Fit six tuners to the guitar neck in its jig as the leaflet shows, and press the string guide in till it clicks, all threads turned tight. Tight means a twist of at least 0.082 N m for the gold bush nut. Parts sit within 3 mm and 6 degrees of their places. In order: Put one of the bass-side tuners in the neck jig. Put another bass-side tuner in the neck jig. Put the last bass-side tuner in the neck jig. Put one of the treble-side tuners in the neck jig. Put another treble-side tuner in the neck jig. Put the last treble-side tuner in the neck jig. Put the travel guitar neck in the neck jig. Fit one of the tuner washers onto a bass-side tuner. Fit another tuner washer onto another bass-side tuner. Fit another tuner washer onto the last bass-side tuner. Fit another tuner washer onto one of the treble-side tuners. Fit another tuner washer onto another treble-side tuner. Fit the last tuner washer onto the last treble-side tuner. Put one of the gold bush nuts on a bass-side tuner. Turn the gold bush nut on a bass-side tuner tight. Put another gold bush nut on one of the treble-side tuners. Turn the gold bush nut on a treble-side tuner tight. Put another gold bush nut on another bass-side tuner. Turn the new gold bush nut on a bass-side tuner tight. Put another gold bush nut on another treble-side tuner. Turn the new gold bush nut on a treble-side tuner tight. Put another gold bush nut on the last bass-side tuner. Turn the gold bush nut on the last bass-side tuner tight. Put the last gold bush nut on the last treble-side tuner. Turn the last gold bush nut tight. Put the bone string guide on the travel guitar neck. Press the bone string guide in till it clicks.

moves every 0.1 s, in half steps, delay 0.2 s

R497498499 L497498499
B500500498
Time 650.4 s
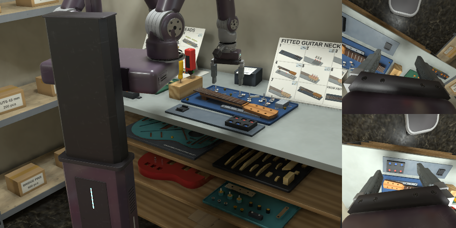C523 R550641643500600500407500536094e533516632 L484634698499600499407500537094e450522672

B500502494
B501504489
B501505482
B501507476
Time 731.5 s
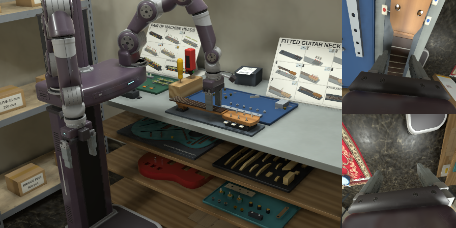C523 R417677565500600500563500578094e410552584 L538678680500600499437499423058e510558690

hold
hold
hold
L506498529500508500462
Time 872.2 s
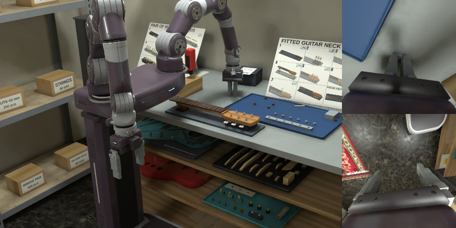C523 R459677545500600500563500578094e452553566 L568696751500600499404500528014e545576731

L499504498500500500500
L499504498
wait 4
L497504499500500500510
L497502499500500500504
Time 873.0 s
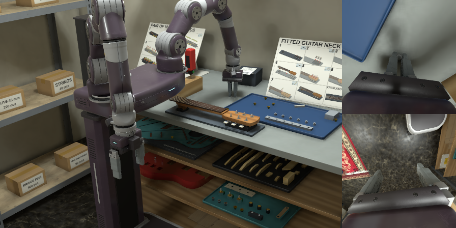C523 R459677545500600500563500578094e452553566 L568696751500600499404500527014e545576731

hold
hold
L500502500
hold
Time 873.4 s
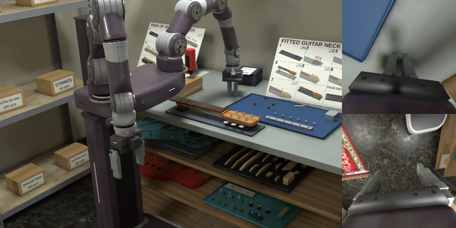C523 R459677545500600500563500578094e452553566 L568696751500600499404500527019e545576731

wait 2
L500504500500500500496
hold
L499504503
L499504503
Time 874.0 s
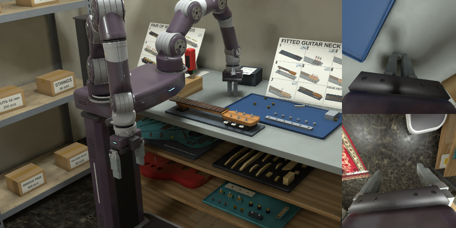C523 R459677545500600500563500578094e452553566 L568696751500600499404500528015e545576731

hold
L501510502498500501500
L500514500499500503500
L497514499501500502500
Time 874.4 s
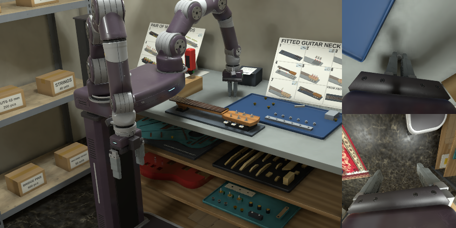C523 R459677545500600500563500578094e452553566 L568696751499600499404500528015e545576731

hold
L497514499502500499500
L497514499501500497500
L497514499497500499500
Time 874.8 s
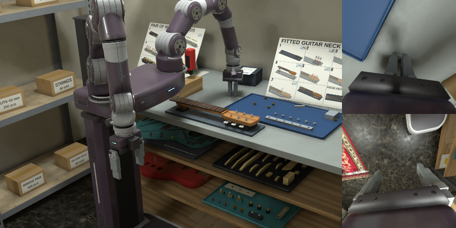C523 R459677545500600500563500578094e452553566 L569696751500600500404500528015e545576731

hold
L497510499
L499506498501500502500
L499500498
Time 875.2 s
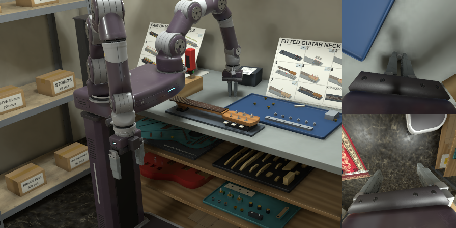C523 R459677545500600500563500578094e452553566 L568696751500600499404500527015e545576731

L500496500
L500490500
L500484500
L497480499
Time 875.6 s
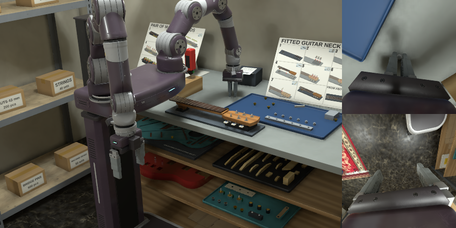C523 R460677545500600500563500578094e452553566 L568695751499600500404499527014e545575731

L497480499
hold
hold
hold
